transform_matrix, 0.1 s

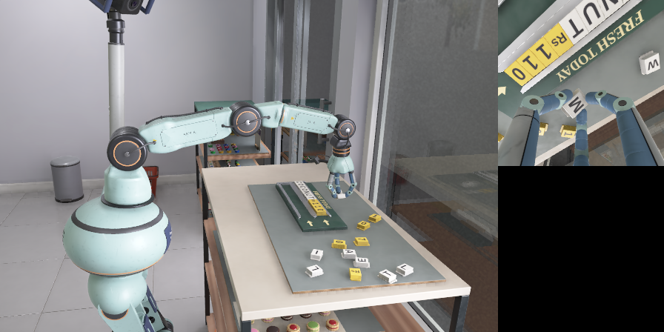R 723 38 77, 7 7 -100, 92 37 9, 25, tips 0 -23 147, 14 8 145, -19 12 147. Base. Camera 107 -1355 658, 19 93 -31, 98 -19 1
matrix: -0.379 0.923 0.067 0.723 0.925 0.375 0.066 0.038 0.036 0.087 -0.996 0.077; gripper: 0.025; thumb: 0.000 -0.023 0.147; index: 0.014 0.008 0.145; middle: -0.019 0.012 0.147
base: 0.000 0.000 0.000

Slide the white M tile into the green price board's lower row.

matrix: -0.693 0.717 -0.075 0.686 0.715 0.697 0.048 0.013 0.087 -0.020 -0.996 0.077; gripper: 0.010; thumb: 0.000 -0.018 0.145; index: 0.013 0.008 0.145; middle: -0.015 0.005 0.145
